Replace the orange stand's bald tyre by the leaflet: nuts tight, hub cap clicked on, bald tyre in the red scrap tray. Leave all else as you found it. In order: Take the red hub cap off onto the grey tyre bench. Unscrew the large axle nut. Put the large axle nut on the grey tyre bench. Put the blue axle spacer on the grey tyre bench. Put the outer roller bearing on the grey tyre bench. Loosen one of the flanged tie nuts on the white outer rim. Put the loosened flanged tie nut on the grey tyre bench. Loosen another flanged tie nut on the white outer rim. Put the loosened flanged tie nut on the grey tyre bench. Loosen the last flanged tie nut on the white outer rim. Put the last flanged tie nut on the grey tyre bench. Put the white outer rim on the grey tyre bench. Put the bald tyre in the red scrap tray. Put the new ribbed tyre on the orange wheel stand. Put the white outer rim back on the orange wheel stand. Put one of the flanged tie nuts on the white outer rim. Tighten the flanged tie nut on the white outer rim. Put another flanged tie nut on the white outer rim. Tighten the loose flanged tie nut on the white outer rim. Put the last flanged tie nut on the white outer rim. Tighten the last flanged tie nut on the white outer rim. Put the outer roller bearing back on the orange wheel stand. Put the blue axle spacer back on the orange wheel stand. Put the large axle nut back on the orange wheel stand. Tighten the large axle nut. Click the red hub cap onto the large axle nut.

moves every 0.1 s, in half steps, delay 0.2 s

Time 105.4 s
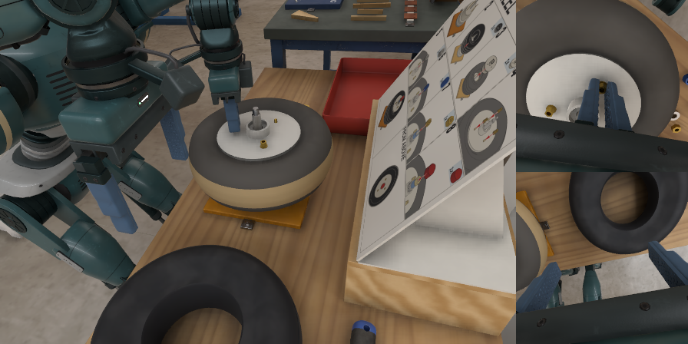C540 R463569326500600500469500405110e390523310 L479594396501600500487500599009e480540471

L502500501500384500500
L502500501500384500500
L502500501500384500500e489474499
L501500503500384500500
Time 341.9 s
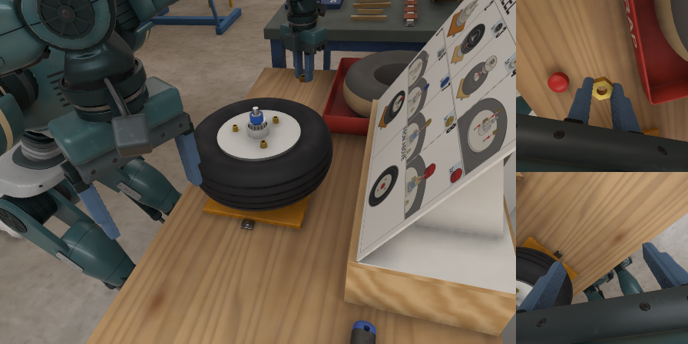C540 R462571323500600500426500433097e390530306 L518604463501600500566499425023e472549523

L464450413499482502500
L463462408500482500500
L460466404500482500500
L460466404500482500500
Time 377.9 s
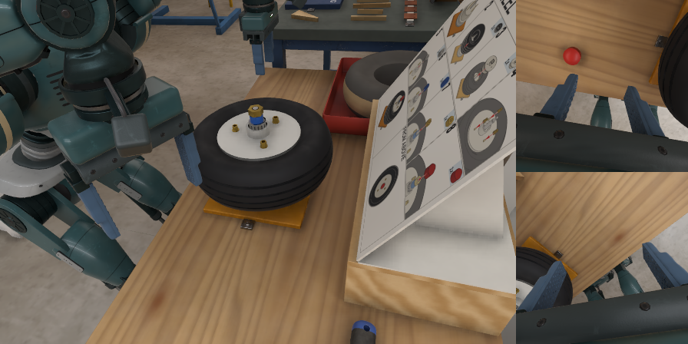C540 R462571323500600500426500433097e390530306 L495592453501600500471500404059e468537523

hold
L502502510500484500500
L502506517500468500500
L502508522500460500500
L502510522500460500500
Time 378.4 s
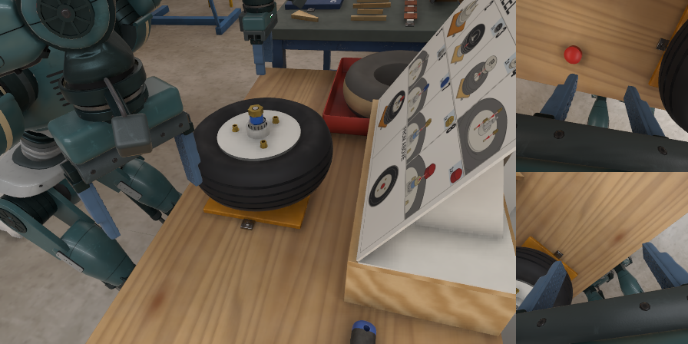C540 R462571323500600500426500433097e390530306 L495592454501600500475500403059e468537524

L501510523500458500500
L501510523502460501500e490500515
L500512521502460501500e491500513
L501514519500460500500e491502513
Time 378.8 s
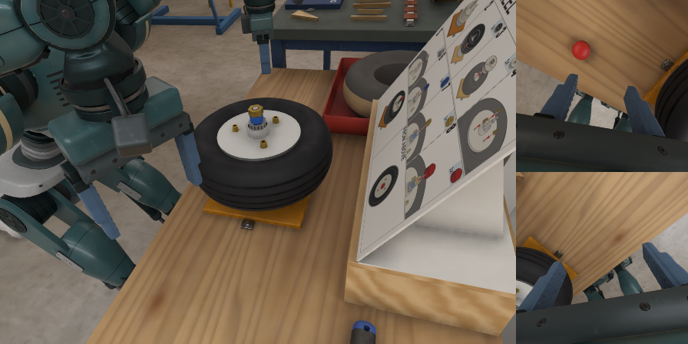C540 R462571323500600500426500433097e390530306 L496594458501600500505500400059e466539527

L501514519500460500500
L502514517500460500500
L502516517500460500500
L501518514500460500500
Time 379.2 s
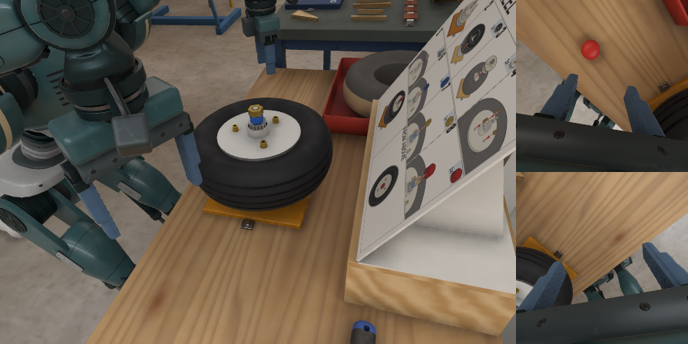C540 R462571323500600500426500433097e390530306 L496597463501600500537500407059e463540531

L501520514500460500500
L502520513500460500500
L501520512500460500500
L500520509500460500500
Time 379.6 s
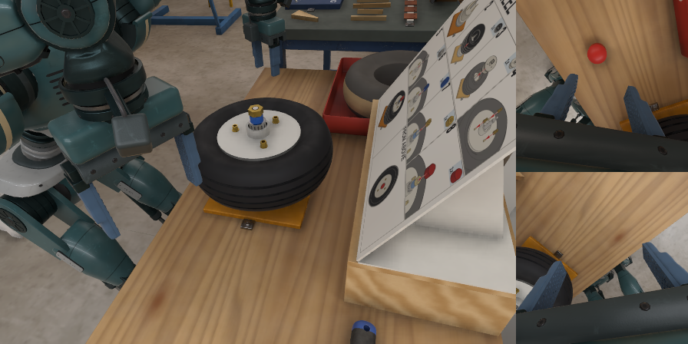C540 R462571323500600500426500433097e390530306 L496600466501600500559500419059e462541533

L500522509500460500500
L501524507500460500500
L502524505500460500500e499502502
L500522504500460500500e498496499
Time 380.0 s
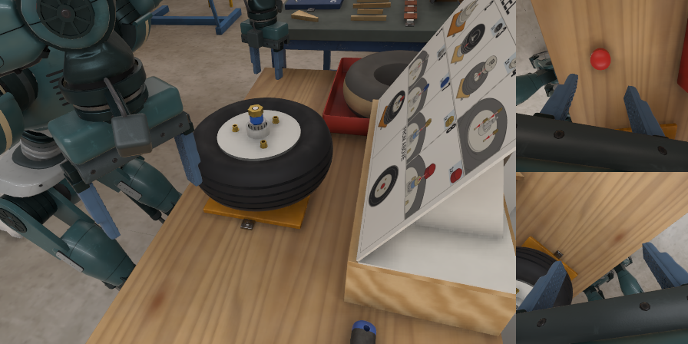C540 R462571323500600500426500433097e390530306 L496605468501600500582499443059e461544535

L501522503500460500500e501500498
L501522503500460500500
L502524501500460500500
L500524500500460500500
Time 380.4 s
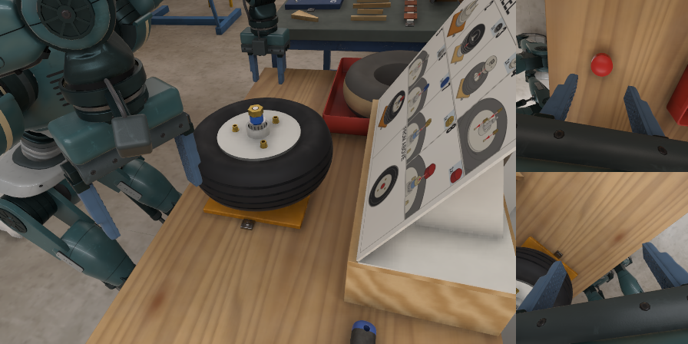C540 R462571323500600500426500433097e390530306 L496609469501600500594499466059e461544535

L500524500500460500500
L500524500500460500500
L500528500500464500500
L500528500500470500500
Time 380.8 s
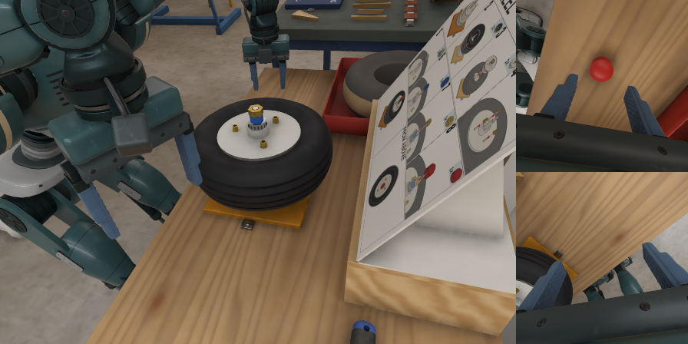C540 R462571323500600500426500433097e390530306 L497615469501600500600499498059e462546534

L500518500500482500500
L500506500
hold
hold
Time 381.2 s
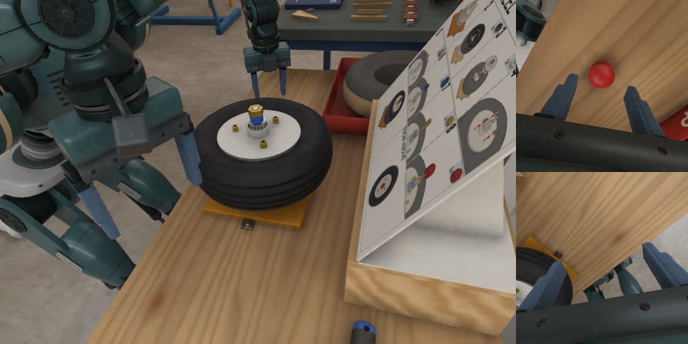C540 R462571323500600500426500433097e390530306 L497619469501600500599499516059e463547534

L498524499500500500496
L498546499
L500552500
L500542500e506520497
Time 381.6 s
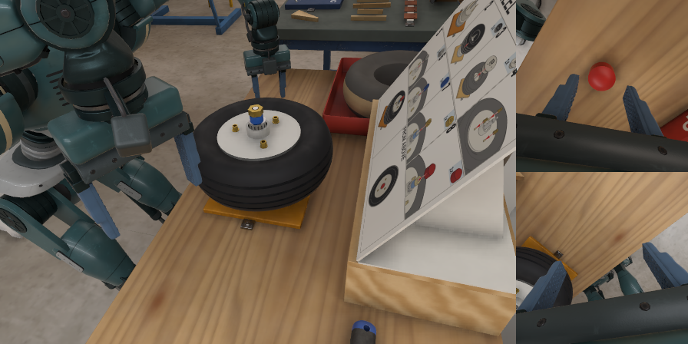C540 R462571323500600500426500433097e390530306 L496623469501600500599499516055e463547534

L500524500e504520502
L500508500e501512503
Le499500502
L500502500500500500460
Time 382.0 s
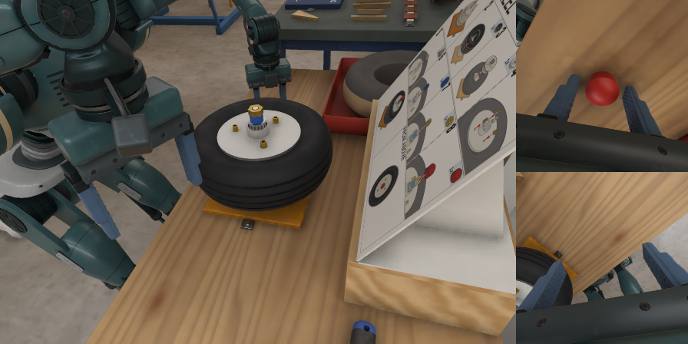C540 R462571323500600500426501433097e390529306 L497630469501600500599499517055e465552533

L500500500500500500460
L500500500499500502460
L500500500499500502460
L500500500500500500462
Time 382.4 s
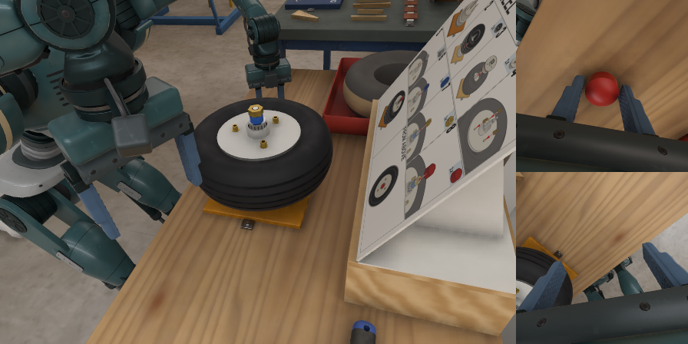C540 R462571323500600500426500433097e390530306 L497630469501600500599499517040e465552533

hold
hold
hold
L500482500500510500500
L500464500500522500500
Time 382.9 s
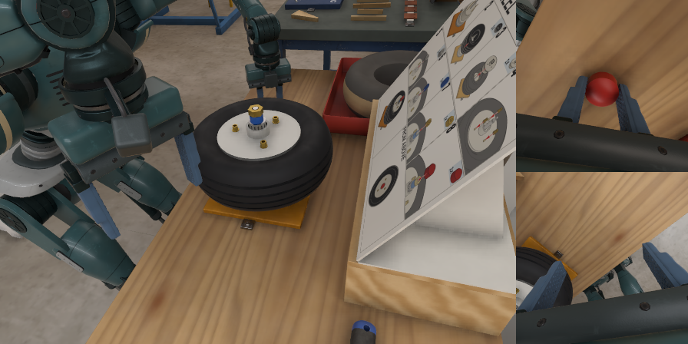C540 R462571323500600500426500433097e390530306 L497630469501600500599499516037e465552533

L500462500500532500500
L500470500500538500500
L500474500500540500500
L500474500500540500500
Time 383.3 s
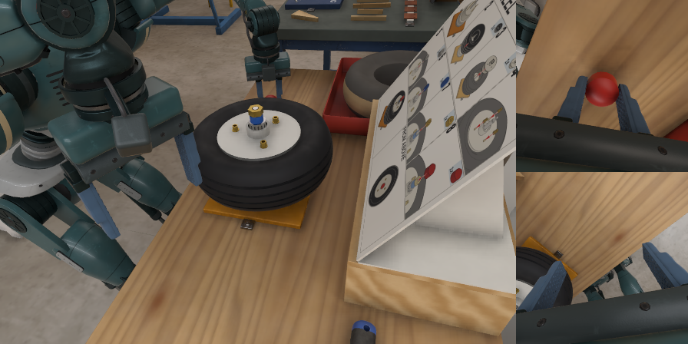C540 R462571323500600500426500433097e390530306 L497624469501600500600499499037e464550534

L500474500500540500500
L500476500500540500500
L500476500500540500500e497490501
L502474501500540500500e496486500
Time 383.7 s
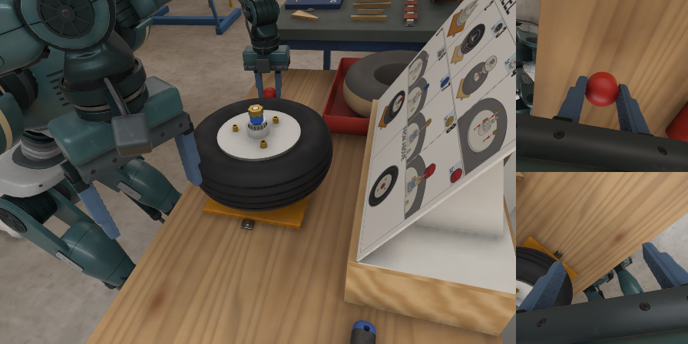C540 R462571323500600500426500433097e390530306 L496619469501600500596500470037e463549535

L502474501500540500500
L500476500500540500500
L500474500500540500500
L498474499500538500500
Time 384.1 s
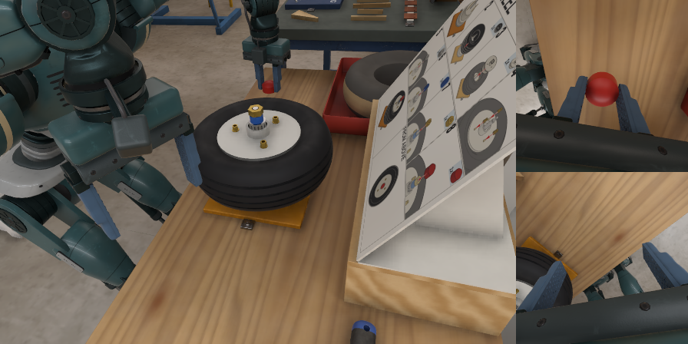C540 R462572323500600500426500433097e390530306 L497613469500600500583500444037e462547535

L499474497500538500500
L500476496500540500500
L501476494500540500500
L500476496500540500500
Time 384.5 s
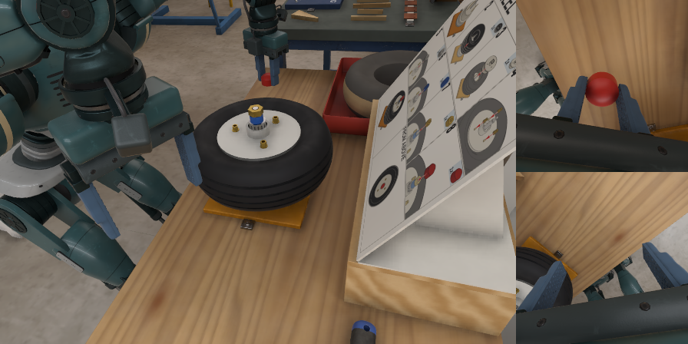C540 R462571323500600500426500433097e390530306 L496608469500600500567500425037e462546535

L499476493500540500500
L498478490500540500500
L499478488500540500500e505488491
L500478487500540500500e505484491
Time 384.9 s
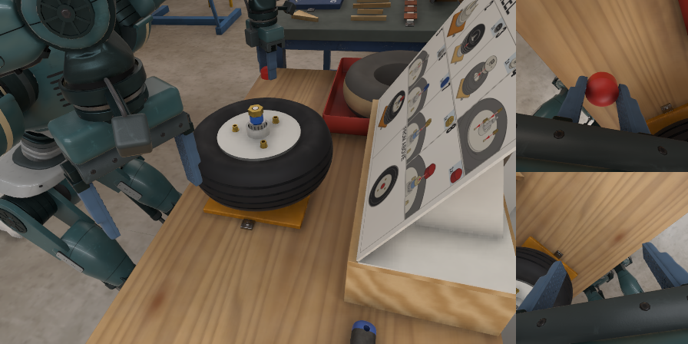C540 R462571323500600500426500433097e390530306 L496603468500600500542500409037e462545534

L499480486500540500500
L497482485500540500500
L498482483500540500500
L499482481500540500500
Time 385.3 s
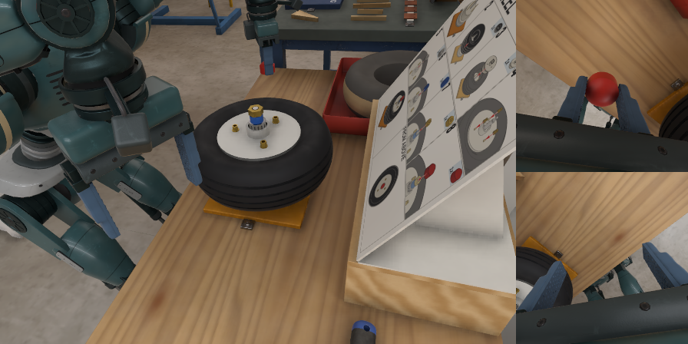C540 R462571323500600500426501433097e390530306 L496599465500600500514500401037e463543532

L500484479498540499500
L500486479498540499500
L498488478500540500500
L498490478500540500500
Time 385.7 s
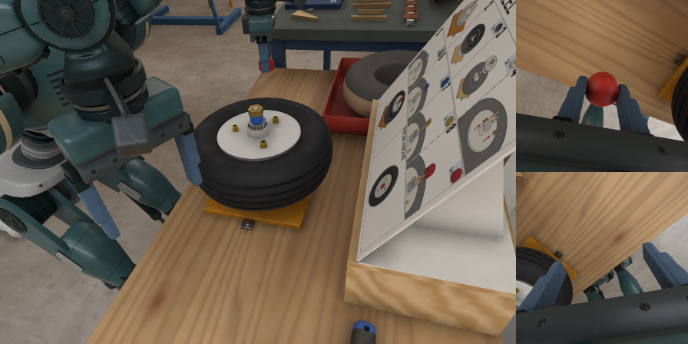C540 R462571323500600500426500433097e390530306 L496595461501600500481500402037e465541529

L498490478500540500500e508488481
L498490478500538500500
L497490476500538500500
L497492476500540500500
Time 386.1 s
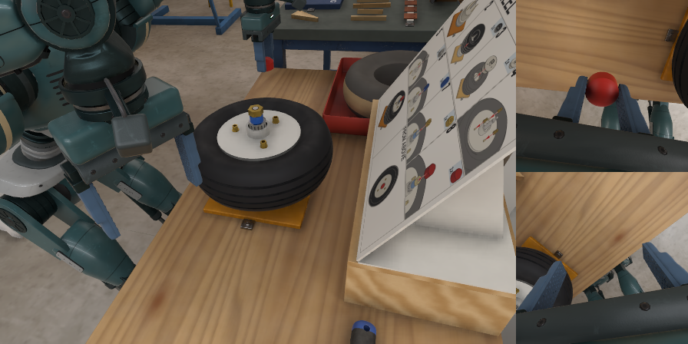C540 R462571323500600500426500433097e390530306 L495593457500600500456500410037e467540526

L499492477500540500500
L499492477500540500500
L497492476500540500500
L497494476500540500500
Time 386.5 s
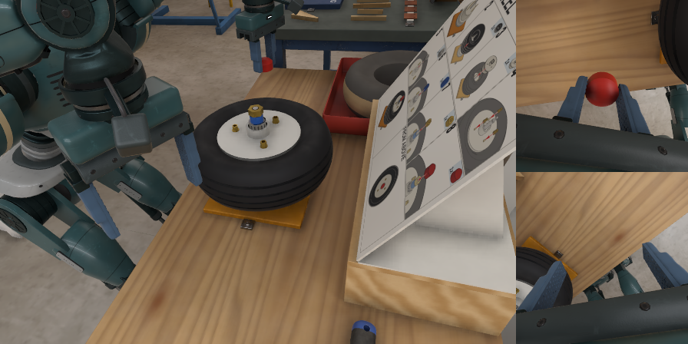C540 R462571323500600500426500433097e390530306 L495591451500600500430500429037e470539521

L499492477498540499500
L499492477498540499500
L497492476500540500500e508492481
L497492476500540500500e508490477
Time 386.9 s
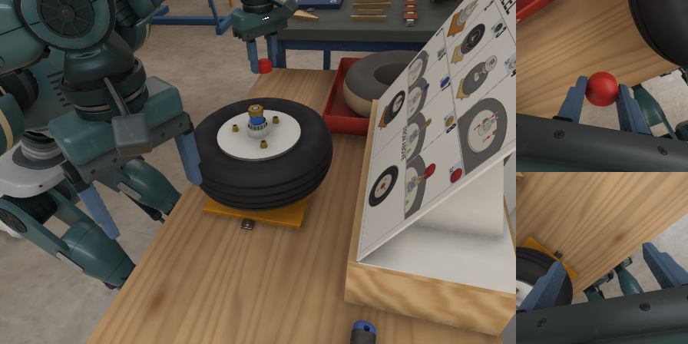C540 R462571323500600500426500433097e390530306 L495589447500600500414500449037e471539518

L499492477500538500500
L499492477500538500500
L497492476500540500500
L497492476500540500500
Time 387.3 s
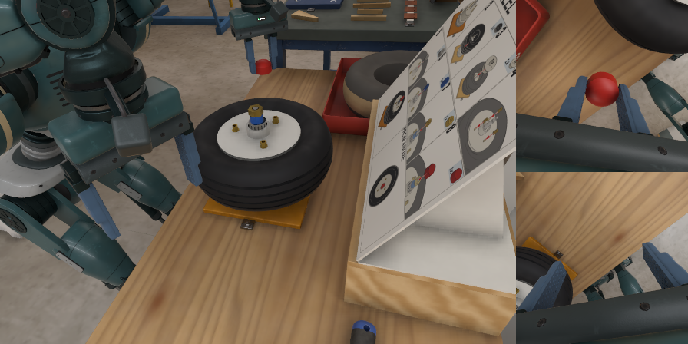C540 R462571323500600500426500433097e390530306 L494588442501600500403500476037e473537514

L499492477500540500500
L499494477500540500500
L497494476500540500500
L497492476500540500500
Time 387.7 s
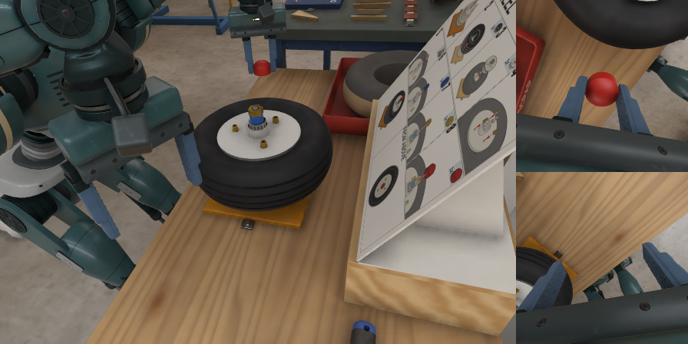C540 R462571323500600500426500433097e390530306 L494586437500600500400500505037e475537509

L499492477500540500500e505494478
L500492475498540499500e505494478
L498492474498540499500e505496478
L497492476500540500500
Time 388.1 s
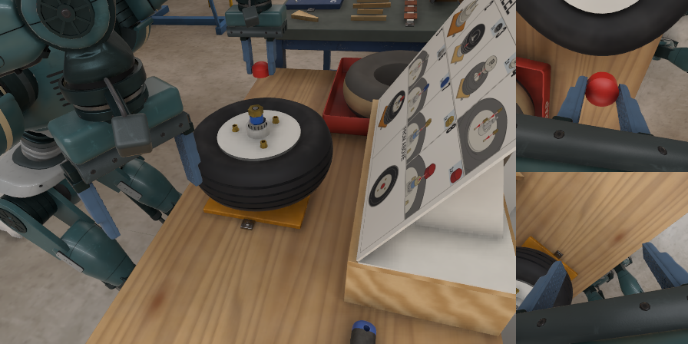C540 R462571323500600500426500433097e390530306 L493585432500600500406500533037e477537504

L499492477500540500500
L499492477500540500500
L497492476500540500500
L497492476500540500500
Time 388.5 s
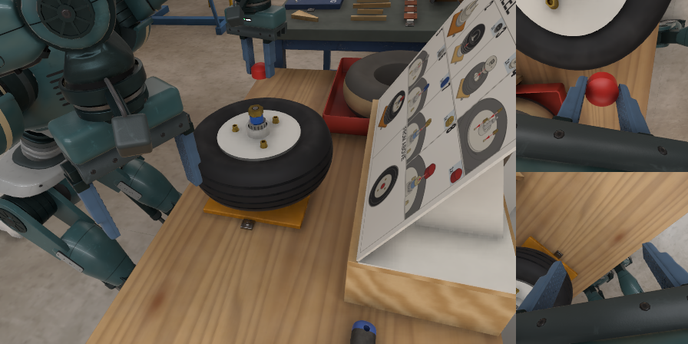C540 R462571323500600500426500433097e390530306 L493583426500600500420501559037e478537499

L497492476500540500500
L498492478500536500500
L499496486500522500500
L500500496500508500500
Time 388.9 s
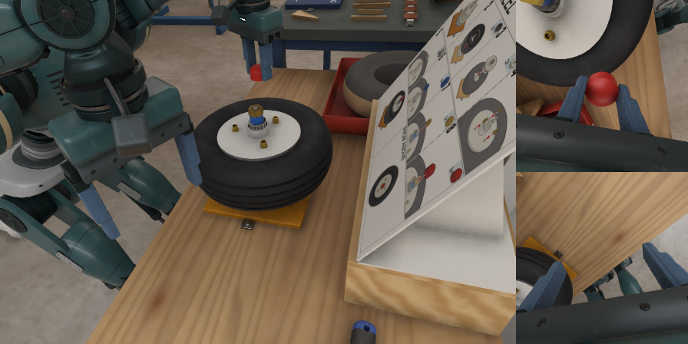C540 R462571323500600500426500433097e390530306 L492581421500600500440500580037e479537494

hold
hold
L498496490500516500500
L499492481500532500500
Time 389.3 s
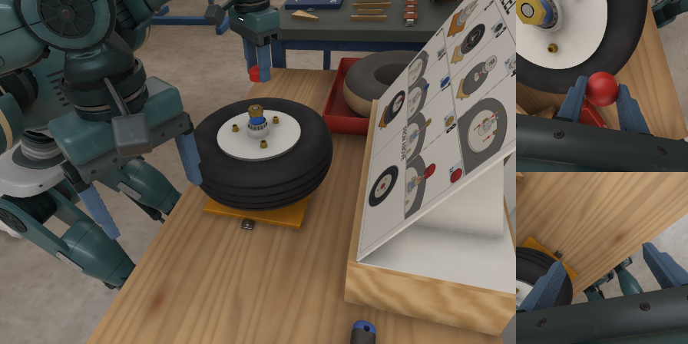C540 R462571323500600500426500433097e390530306 L492581420500600500449500586037e479537493

L497492476500540500500
L497492476500540500500e499492477
L499492477500540500500e499494477
L500492475498540499500
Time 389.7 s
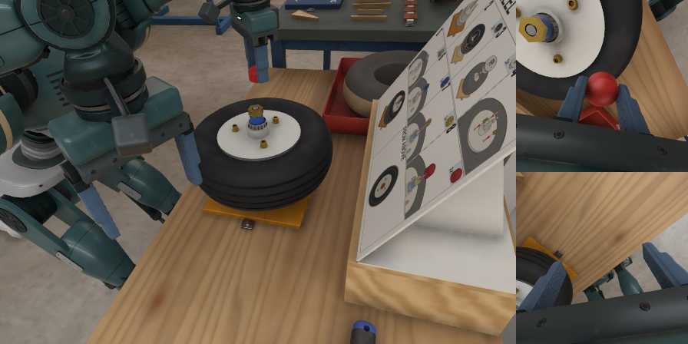C540 R462571323500600500426500433097e390530306 L492579416500600500465500594037e480537489

L498492474498540499500
L497492476500540500500
L497492476500540500500
L499494477500540500500
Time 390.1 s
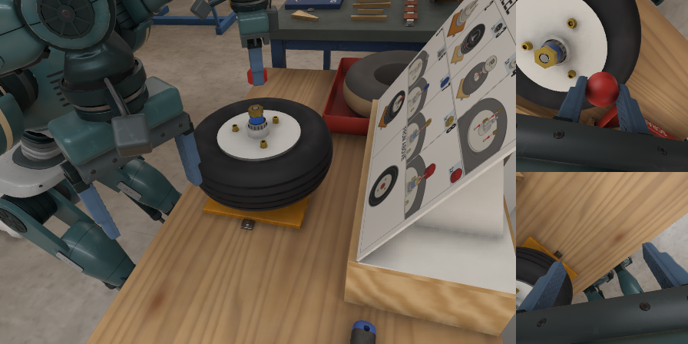C540 R462571323500600500426500433097e390530306 L492577411500600499497501600037e480537483

L499494477500540500500
L499492477500540500500
L497490476500540500500
L497492476500540500500
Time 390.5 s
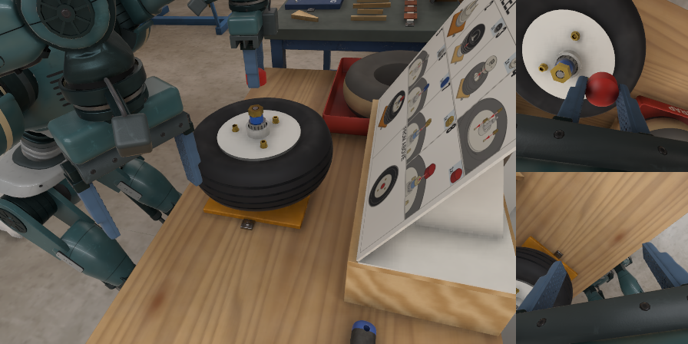C540 R462571323500600500426500433097e390530306 L491576406500600500523500597037e480537479

L497492476498540499500
L499492477498540499500
L499494477500540500500
L497498476501540498500
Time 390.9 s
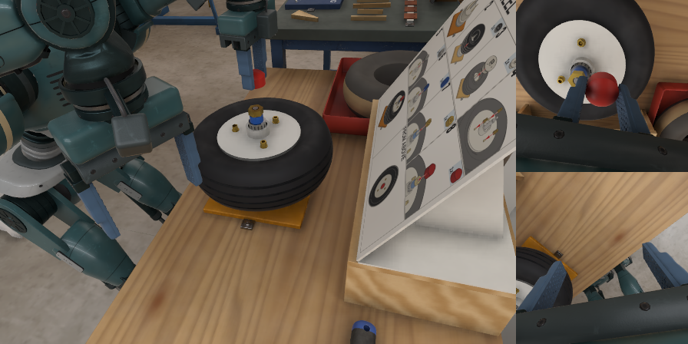C540 R462571323500600500426500433097e390530306 L491574401500600499553501585037e479537472

L497500476501540498500
L499504477500540500500
L499512481500540500500
L498518483500540500500e498506490
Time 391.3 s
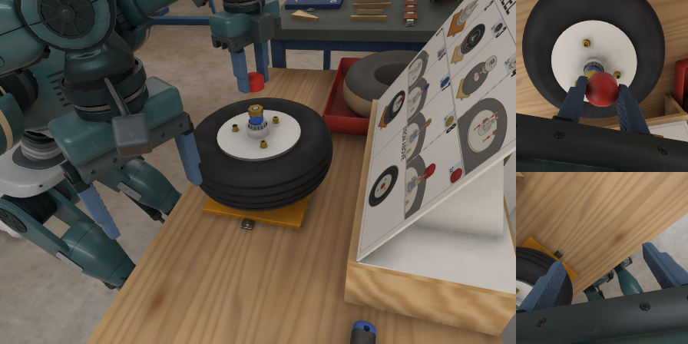C540 R462571323500600500426500433097e390530306 L490574396501600500573500568037e479538468

L498522490498538499500
L500524496500534500500
L501524498500522500500
L501518498
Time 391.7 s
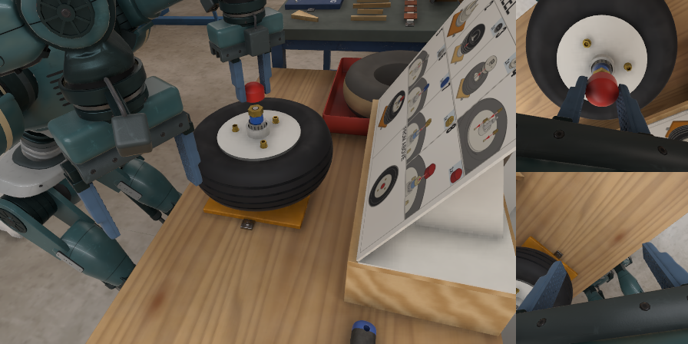C540 R462571323500600500426500433097e390530306 L490578393500600500591500542037e479540465

L500510500
hold
hold
hold
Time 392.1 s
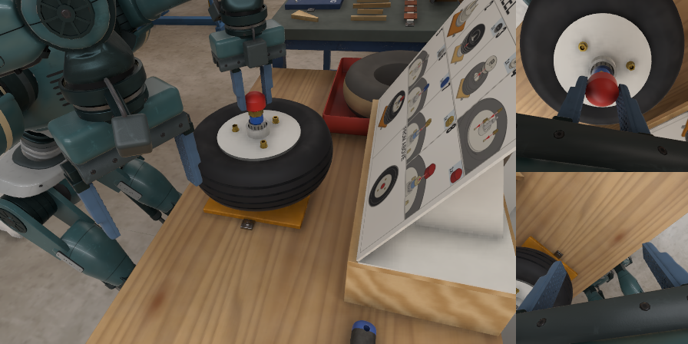C540 R462571323500600500426500433097e390530306 L490581393500600500593500536037e479542465

hold
L500504500
L500512500
L500518500
L500518500
L500516500
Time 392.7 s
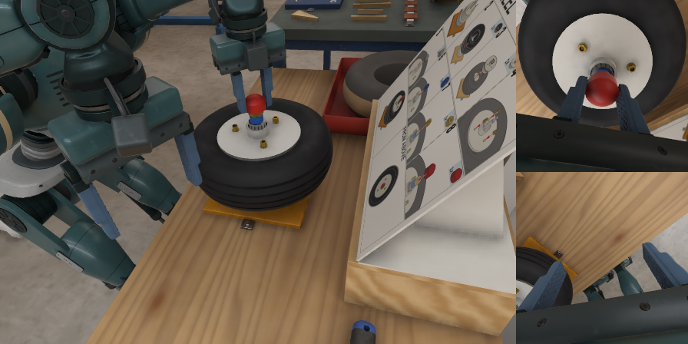C540 R462571323500600500426500433097e390530306 L490583393500600500593500536037e479542465

L500516500
L500516500
L500522500
L500528500
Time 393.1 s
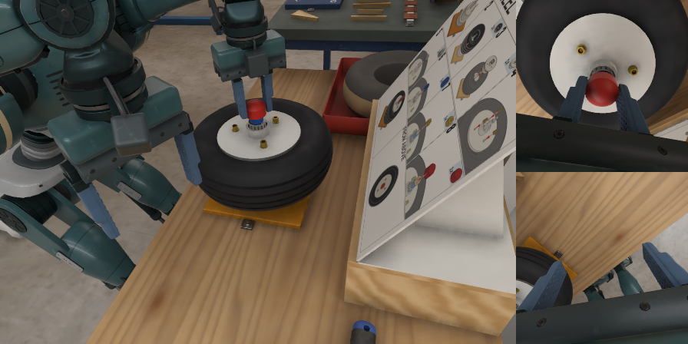C540 R462571323500600500426501433097e390530306 L490585393501600499593500536037e480544466

hold
hold
L500520500
L500514500
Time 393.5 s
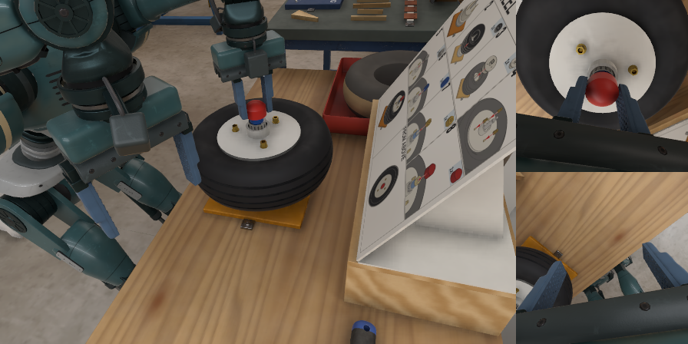C540 R462571323500600500426501433097e390530306 L490585393501600499593499536037e480544466

L500506500
L500498500
L499496502
hold
hold
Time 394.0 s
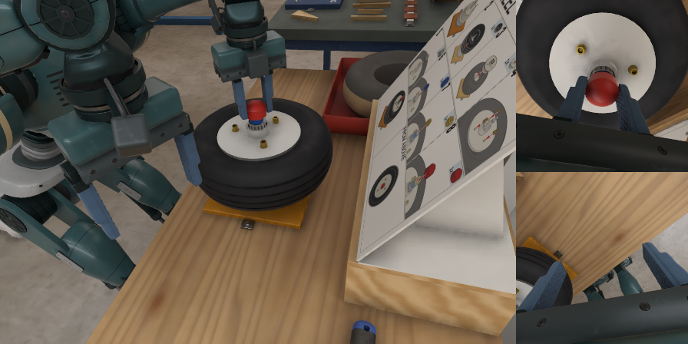C540 R462572323500600500426500433097e390530306 L490585393501600499593500536037e480544466

L500496500502502501518
hold
hold
hold
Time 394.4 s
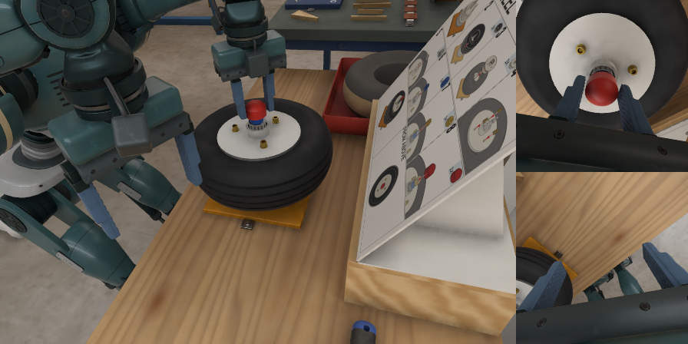C540 R462571323500600500426500433097e390530306 L490585393500600500594500535051e480544466

L500496500
L500470500
L500440504
L502424526
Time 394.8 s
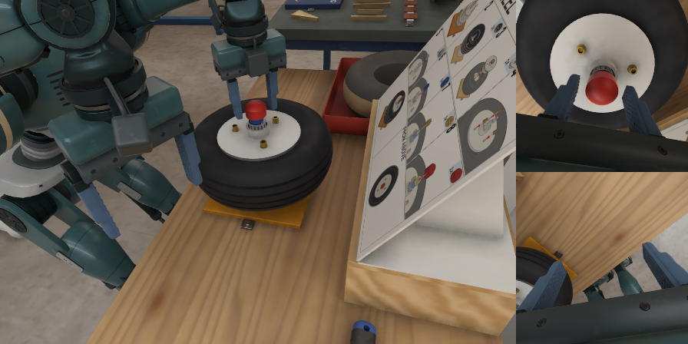C540 R462571323500600500426500433097e390530306 L490582393500600500594500535055e479543465

L506428553
L511452583
L511478603500500500533
L511492612
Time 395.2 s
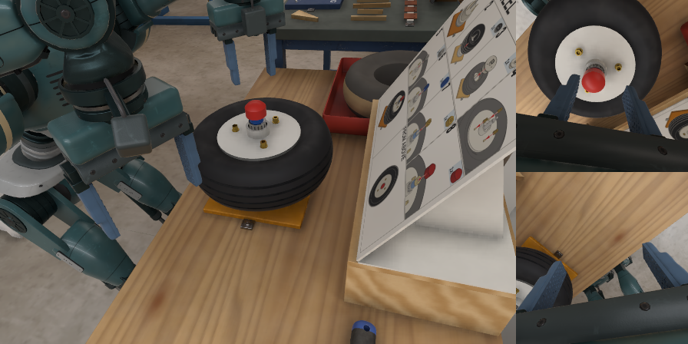C540 R462571323500600500426501433097e390530306 L491568403500600500594500535055e479537473

L512492610e497500605
L511492608e484486603
L511492603e481492596
L510494589e483502579
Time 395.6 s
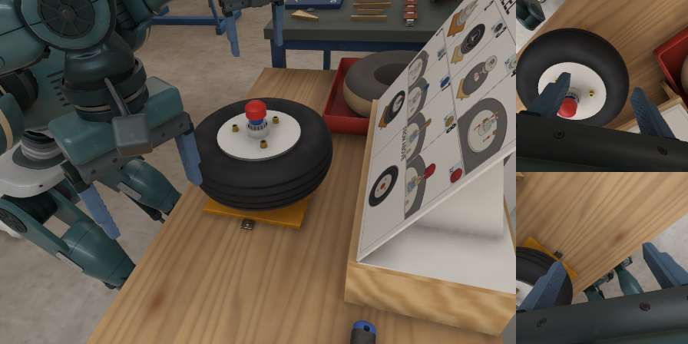C540 R462571323500600500426500433097e390530306 L493567423501600499594499535081e480537490

L509496573e484504560
L504498543e489506537
hold
hold
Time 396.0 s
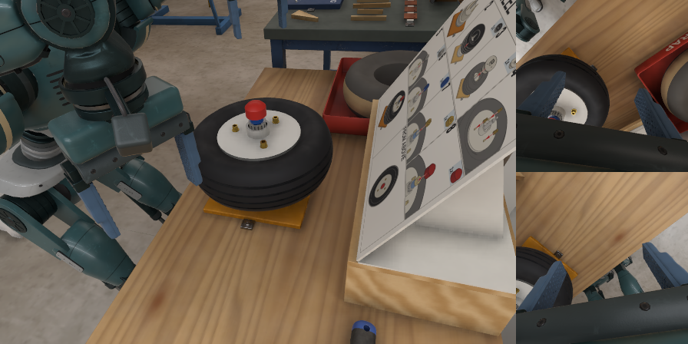C540 R462571323500600500426500433097e390530306 L495566441501600499594500535088e475537509

L501500498
hold
hold
hold
